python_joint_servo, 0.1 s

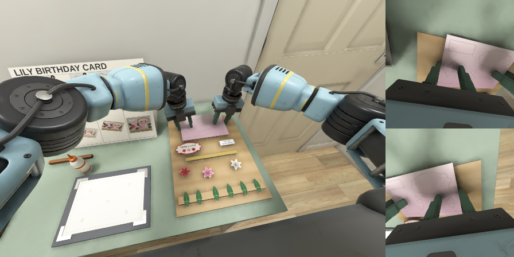R joints 105 34 -82 74 -93 81 -142, 608 -212 21, 0 16 -99, -1 -99 -16, 42. L joints 123 -8 -124 46 -54 63 -135, 609 -55 21, 0 -17 -99, 0 -99 17, 41. Torso joints 386. Base. Head -10 49. Camera 198 -14 479, 64 -12 -76, -18 -98 0
right.servo_j([1.837, 0.600, -1.438, 1.288, -1.625, 1.422, -2.470])
right.gripper.move(0.042)
left.servo_j([2.152, -0.148, -2.167, 0.804, -0.934, 1.091, -2.364])
left.gripper.move(0.041)
torso.move(0.386)
base.move(0.000, 0.000, 0.000)
head.move(-0.180, 0.856)

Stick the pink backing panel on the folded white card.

right.servo_j([1.836, 0.589, -1.436, 1.291, -1.624, 1.418, -2.461])
right.gripper.move(0.040)
left.servo_j([2.145, -0.163, -2.162, 0.788, -0.931, 1.092, -2.365])
left.gripper.move(0.040)
head.move(-0.178, 0.857)
